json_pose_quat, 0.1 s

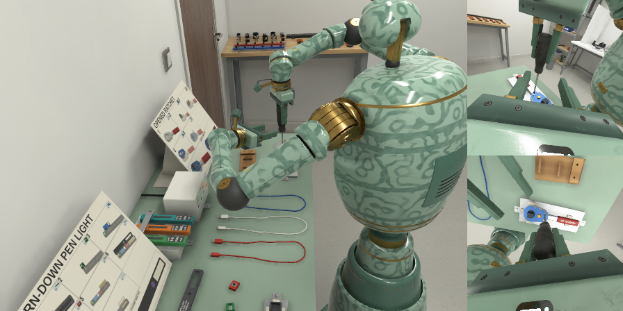R 443 66 195, 0 0 -100, 94 -35 0, 29. L 429 148 182, -1 -98 -17, -100 0 1, 56. Base. Camera -564 984 875, 71 -48 -52, -60 -80 -8
{"right": {"position": [0.443, 0.066, 0.195], "rotation": [0.001, -0.820, -0.572, 0.001], "gripper": 0.029}, "left": {"position": [0.429, 0.148, 0.182], "rotation": [0.458, 0.542, -0.541, 0.451], "gripper": 0.056}, "base": [0.000, 0.000, 0.000]}

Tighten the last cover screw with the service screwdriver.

{"right": {"rotation": [0.001, -0.641, -0.768, 0.002], "gripper": 0.000}}
